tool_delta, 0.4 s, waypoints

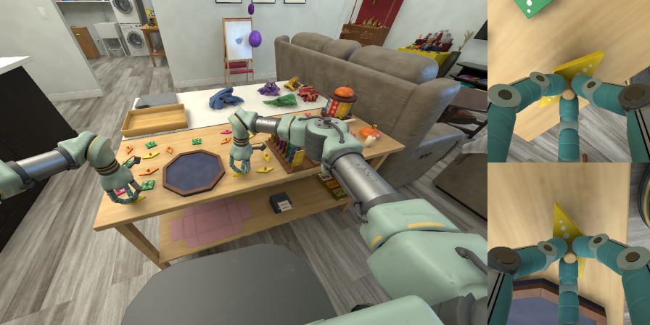R -8 535 522, 0 100 0, -36 0 -93, 7, tips 0 -10 146, 11 6 146, -11 6 146. L -424 534 377, 0 100 0, 99 0 12, 8, tips 0 12 146, 10 -6 146, -10 -6 146. Base. Head -12 43. Camera 583, 0 68 73, 100 0 0

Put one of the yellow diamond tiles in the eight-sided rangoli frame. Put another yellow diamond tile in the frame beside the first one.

R445560452499500548493t500505497i492495496m508495495 L521640453500500449492t500495498i493503496m507504496
